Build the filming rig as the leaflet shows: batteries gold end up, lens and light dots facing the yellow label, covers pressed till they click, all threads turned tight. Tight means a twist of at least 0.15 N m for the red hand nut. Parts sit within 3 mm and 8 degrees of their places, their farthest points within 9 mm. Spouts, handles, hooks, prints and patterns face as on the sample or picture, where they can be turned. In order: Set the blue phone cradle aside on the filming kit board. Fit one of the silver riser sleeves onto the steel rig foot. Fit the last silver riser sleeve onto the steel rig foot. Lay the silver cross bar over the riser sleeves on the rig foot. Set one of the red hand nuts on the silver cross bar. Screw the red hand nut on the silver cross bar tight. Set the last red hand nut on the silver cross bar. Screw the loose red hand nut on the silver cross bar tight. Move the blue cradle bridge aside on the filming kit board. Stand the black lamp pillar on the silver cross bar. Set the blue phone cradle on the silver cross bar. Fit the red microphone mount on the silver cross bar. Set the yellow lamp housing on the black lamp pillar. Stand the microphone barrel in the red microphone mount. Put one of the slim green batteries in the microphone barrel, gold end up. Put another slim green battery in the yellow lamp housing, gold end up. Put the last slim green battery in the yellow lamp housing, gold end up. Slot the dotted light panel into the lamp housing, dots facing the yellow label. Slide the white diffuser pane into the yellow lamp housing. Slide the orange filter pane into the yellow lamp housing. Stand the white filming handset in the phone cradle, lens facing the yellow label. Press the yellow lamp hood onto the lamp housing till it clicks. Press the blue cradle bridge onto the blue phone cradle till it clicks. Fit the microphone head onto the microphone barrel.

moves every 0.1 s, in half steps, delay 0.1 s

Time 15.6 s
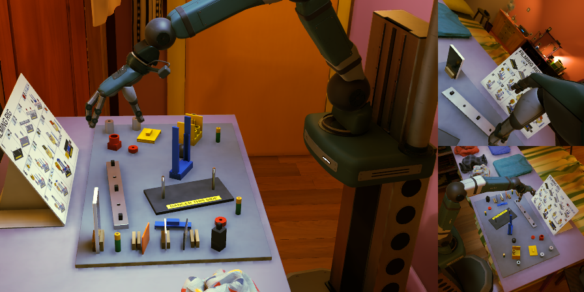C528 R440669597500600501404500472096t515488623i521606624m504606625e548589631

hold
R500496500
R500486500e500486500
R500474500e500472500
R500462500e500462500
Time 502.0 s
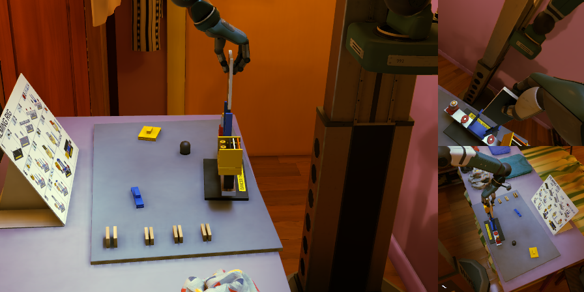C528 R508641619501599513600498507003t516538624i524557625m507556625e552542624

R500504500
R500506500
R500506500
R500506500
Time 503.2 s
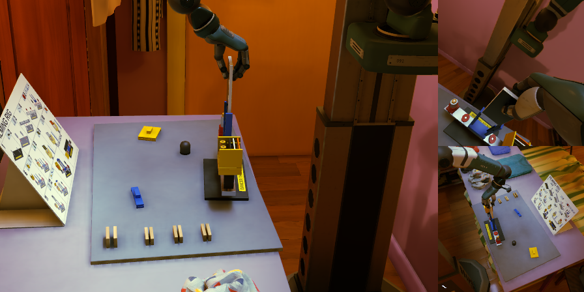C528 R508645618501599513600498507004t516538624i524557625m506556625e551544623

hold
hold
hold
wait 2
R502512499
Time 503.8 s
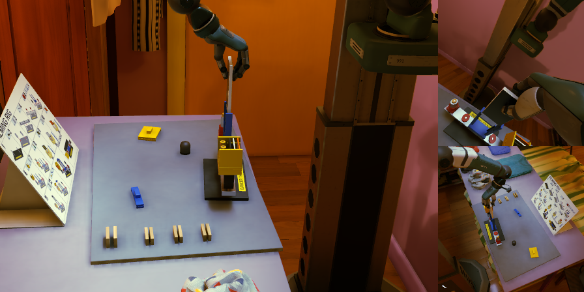C528 R508645619501599513600498507004t516538624i524557625m506556625e551544623

R502524499
R500532500
R500534500
R500528500
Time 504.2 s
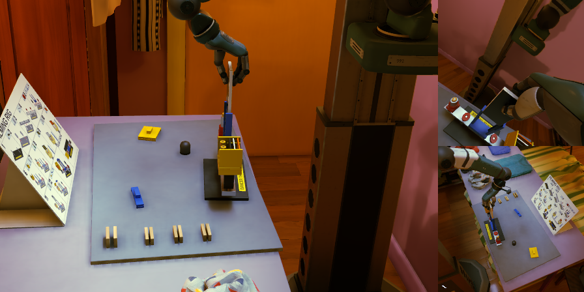C528 R508649618501599513600498507004t516538624i524557625m506556625e549546623

R500520500
hold
hold
R500498500
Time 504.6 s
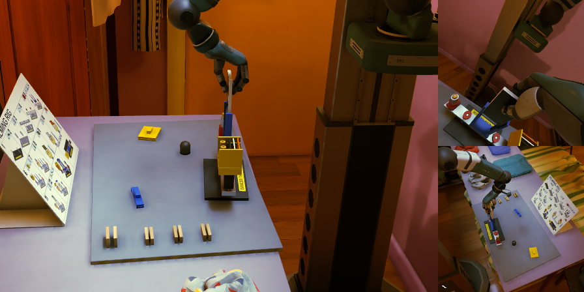C528 R508654618501599513600498507004t516538624i524557625m506556625e548548623

hold
hold
R500500500
R502504499501500502500
R501506498
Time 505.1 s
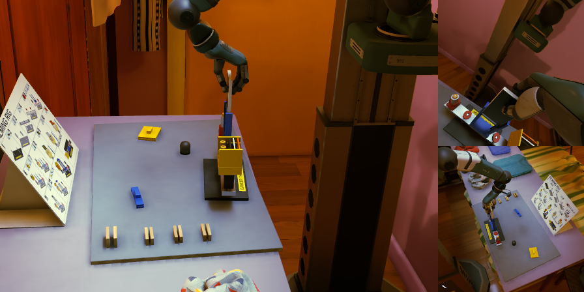C528 R508654618501599513600498507004t516538624i524557625m506556625e548548623

R499508498
R500508500
R501508502
R501508502
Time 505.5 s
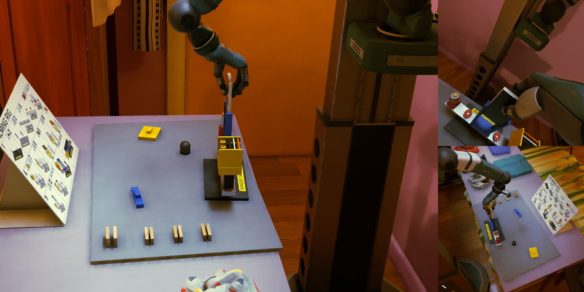C528 R508656618500599513600499507004t516538624i524557625m506556625e547549622

R500508500
R502506499
hold
R500500500
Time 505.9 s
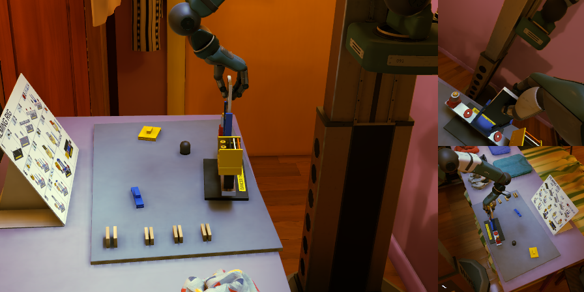C528 R508658618500599513600499507004t516538624i524557625m506556625e547550622

hold
hold
hold
R500502500
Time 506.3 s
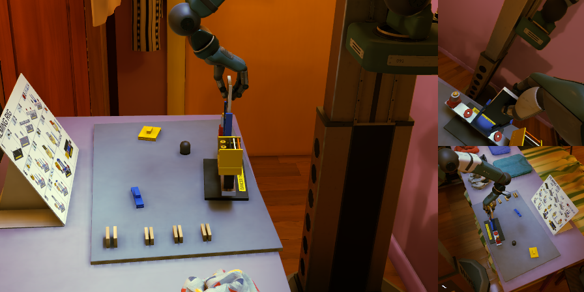C528 R508658618500599513600499507004t516538624i524557625m506556625e547550622

R500516500
R500532500
R500548500
R500556500
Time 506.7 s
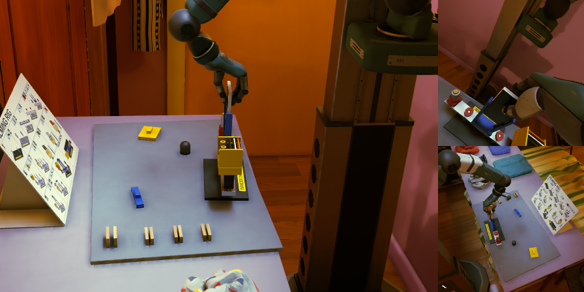C528 R508663618500599513600499507004t516538624i524557625m506556625e545552622

R500556500
R502548499
R502538499
R500526500
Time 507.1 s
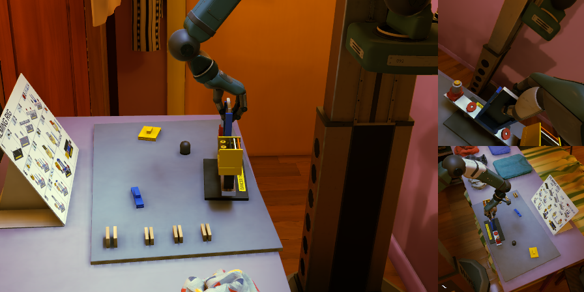C528 R508674618500599513600499507004t516538624i524557625m506556625e541560621

R500512500
hold
hold
hold
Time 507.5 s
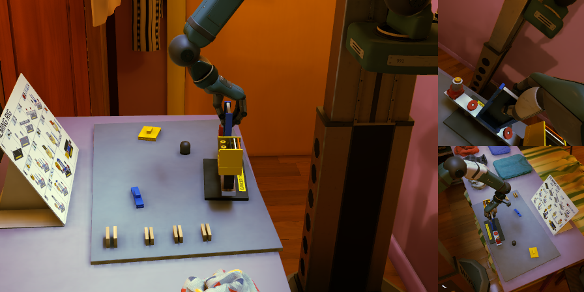C528 R508677618500599513600499507004t516538624i524557625m506556625e540562621

Rt500508498i499496499m500496499
Rt500499500i500499500m500499500
Rt500498500i500502500m500502500
Rt500496500i500504500m500504500
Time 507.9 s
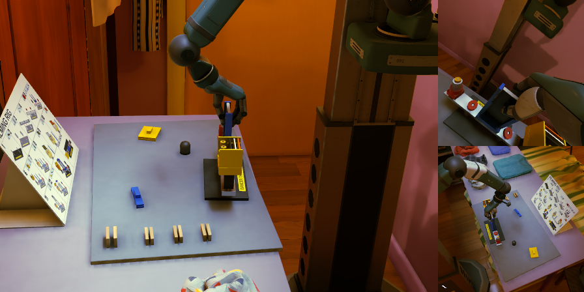C528 R508677618500599513600499507006t516536625i524557625m506557626e540562621

Rt500492500i500510500m500509500
Rt500491499i500508500m500508500
Rt500494500i500504500m500505500
Rt499498500
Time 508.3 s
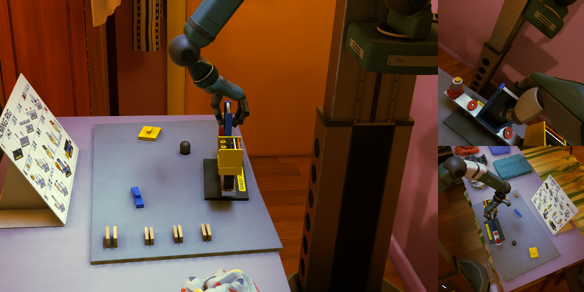C528 R508677618500599513600499507022t516529624i524566625m506565626e540562621

hold
hold
hold
R500498500
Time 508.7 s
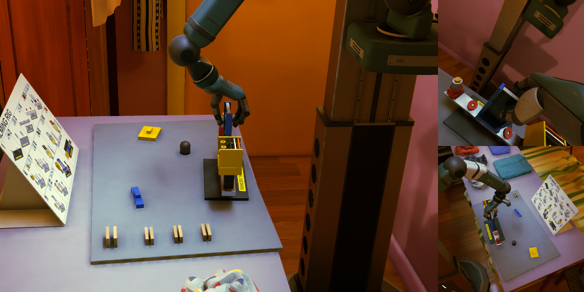C528 R508677618500599513600499507023t515528625i524565625m506566626e540562621

R500488500
R500474500
R500456500
R500438500
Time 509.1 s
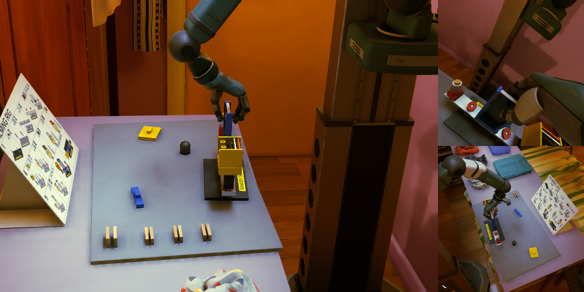C528 R508673618500599513600499507023t515528625i524565625m506566626e541560621

R501436502
R501444502
R500460500
hold
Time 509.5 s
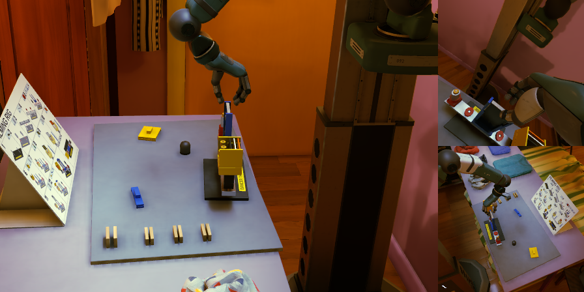C528 R508660618500599513600499507023t515528625i524565625m506566626e545552622

hold
R500500500
hold
B496500500
B484500500
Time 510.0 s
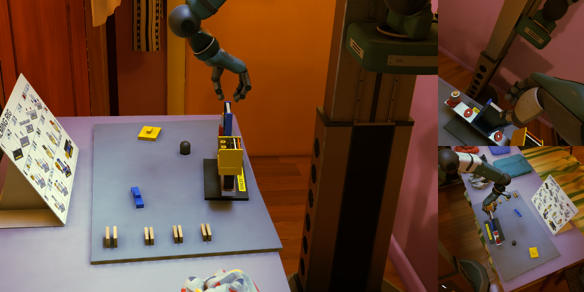C528 R508659618500599513600499507023t515528625i524565625m506566626e546551622

B468500501
B455500502
B449500502
B449500501
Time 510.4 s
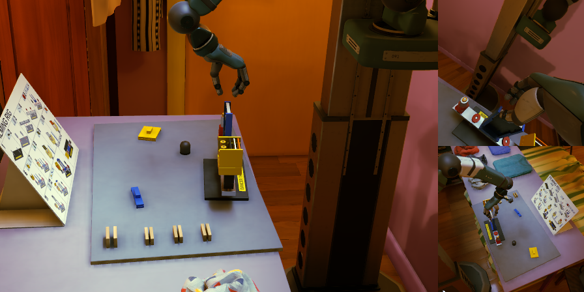C528 R507659630500599513600499507023t515528625i524565625m506566626e545551634

B456500501
B470500501
B486500501
hold
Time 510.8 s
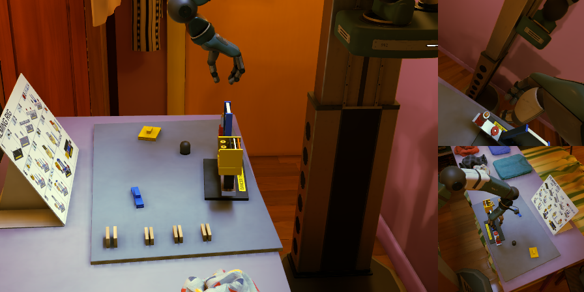C528 R505659649500599513600499508023t515528625i524565625m506566626e543551652

hold
hold
hold
hold
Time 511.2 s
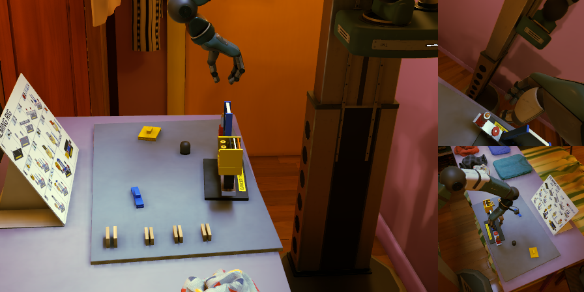C528 R506659648500599513600499508023t515528625i524565625m506566626e543551652

hold
R494504502504508505500t500498500i500503500m500502500
R490508507510518512500
R483516511514528519500m500502500
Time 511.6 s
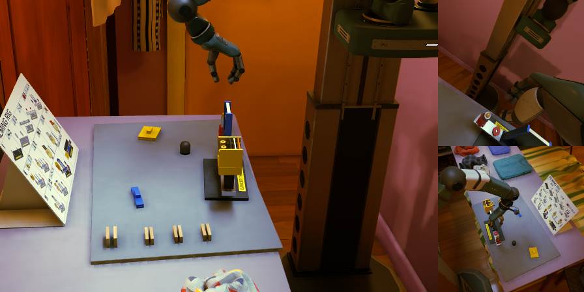C528 R505660649499599514600500506023t515528625i524566625m506566626e543551653

R477524513517536522500
R473530514521546527500
R469532515521552529500
R468534518519554530500
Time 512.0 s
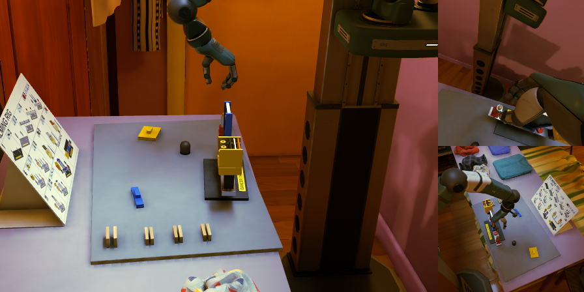C528 R500664652489595529597517481027t515526625i524568625m506568626e542552654

R466534518517554528500
R464534519515556529500
R464534519512558528500
R464534519512558528500
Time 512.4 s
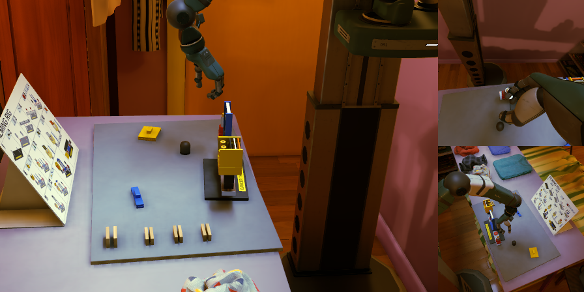C528 R492671656485587547576541449027t515526625i524568625m506568626e540555656

R464532519510558526500
R464532521507560525500
R463532521505560526500
R463530521503560526500
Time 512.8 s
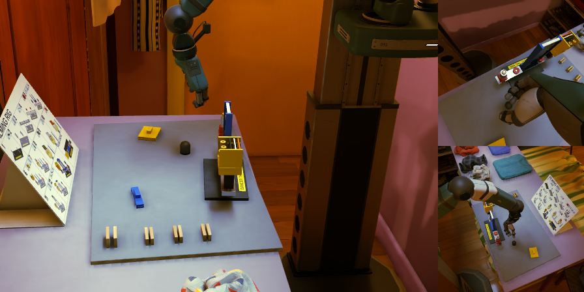C528 R485678661493581558538556427027t515526625i524568625m506568626e537559659

R463530521502560527500
R463530521499560525500
R465532523497560524500
R463530523495560524500
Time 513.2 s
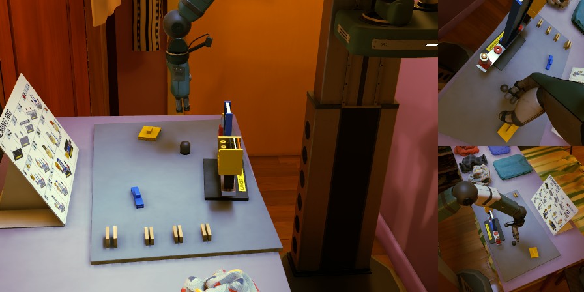C528 R477685666505580560491560420027t515526625i524568625m506568626e535563663

R463530523493560525500
R465528523490560524500
R466528525488558524500
R466530525486558525500
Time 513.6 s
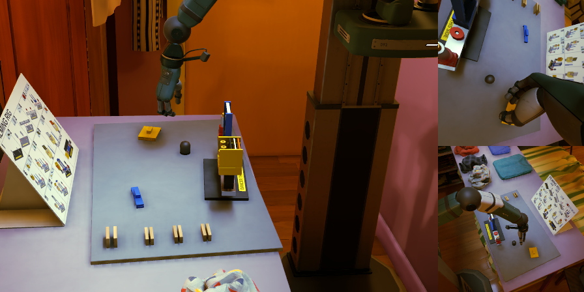C528 R470692670516585551447551432027t515526625i524568625m506568626e533567668

R466530527484558523500
R468530526482558524500
R466528527481558527500
R468530526480556525500
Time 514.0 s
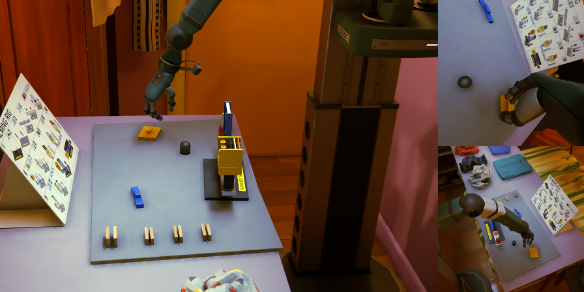C528 R462698675520592533415533458027t515526625i524568625m506568626e532572672

R470528525478552525500
R474528524478548523500
R477524521479542521500
R481520520482534518500
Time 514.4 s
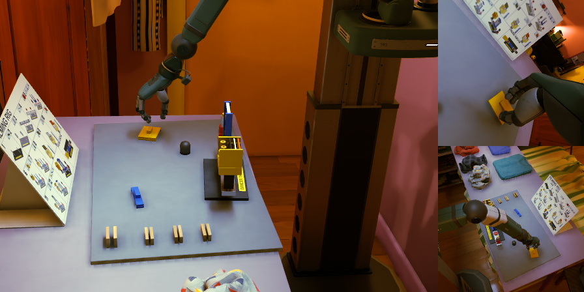C528 R455705680511599511401512492027t515526625i524568625m506568626e530578677

R486518517486528515500
R489516512489518512500
R493514506494512508500
R497508503
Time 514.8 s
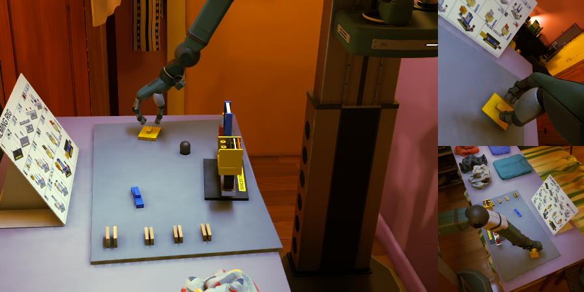C528 R451709683501600498401502512027t515526625i524568625m506568626e530583679

R499504502499502502500
hold
R502500499
hold
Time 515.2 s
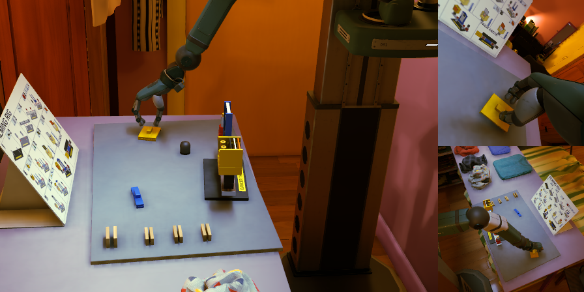C528 R451710683499600497401500515027t515526625i524568625m506568626e529585679

hold
hold
R501514502
R502526501499500498500
R502528501
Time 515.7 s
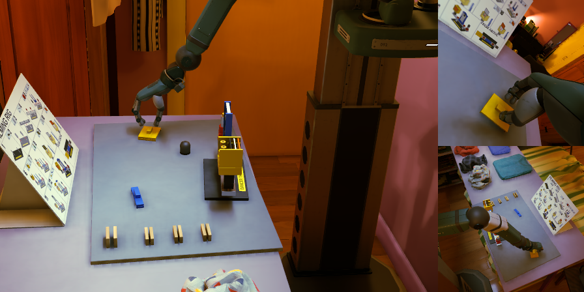C528 R451711683499600497401500515027t515526625i524568625m506568626e529585679

R500520500
R500512500
hold
Rm500501500
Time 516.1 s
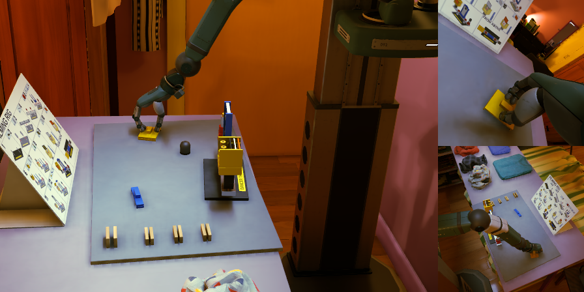C528 R451715683500600497401500515027t515526625i524568625m506567625e529590679

hold
Rt500507499i499495500m500496500
hold
Rt500506500i500495500m500495500
Rt500504500i500495500m500495500
